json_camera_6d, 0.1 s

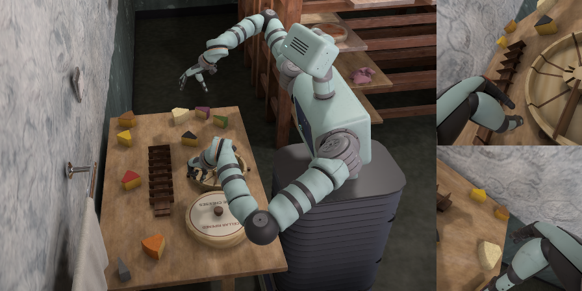R -97 -223 1730, 2 78 62, -98 -11 18, 81, tips 13 -10 103, 18 89 104, 3 90 105. L -69 111 1485, 0 77 64, 86 32 -39, 7, tips 12 -25 105, 13 -53 105, 5 -37 59. Base. Camera 1098, -2 -78 -62
{"right": {"position": [-0.097, -0.223, 1.730], "rotation": [-0.208, 0.611, -0.764, -0.978, -0.112, 0.177], "gripper": 0.081, "thumb": [0.013, -0.010, 0.103], "index": [0.018, 0.089, 0.104], "middle": [0.003, 0.090, 0.105]}, "left": {"position": [-0.069, 0.111, 1.485], "rotation": [0.508, -0.552, 0.661, 0.862, 0.323, -0.391], "gripper": 0.007, "thumb": [0.012, -0.025, 0.105], "index": [0.013, -0.053, 0.105], "middle": [0.005, -0.037, 0.059]}, "base": [0.000, 0.000, 0.000]}

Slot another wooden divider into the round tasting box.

{"right": {"position": [-0.097, -0.223, 1.730], "rotation": [-0.208, 0.611, -0.764, -0.978, -0.111, 0.178], "gripper": 0.081, "thumb": [0.013, -0.010, 0.103], "index": [0.018, 0.089, 0.104], "middle": [0.003, 0.090, 0.105]}, "left": {"position": [-0.120, 0.126, 1.468], "rotation": [0.770, -0.413, 0.487, 0.638, 0.487, -0.597], "gripper": 0.008, "thumb": [0.012, -0.025, 0.105], "index": [0.013, -0.054, 0.105], "middle": [0.005, -0.037, 0.061]}, "base": [0.000, 0.000, 0.000]}
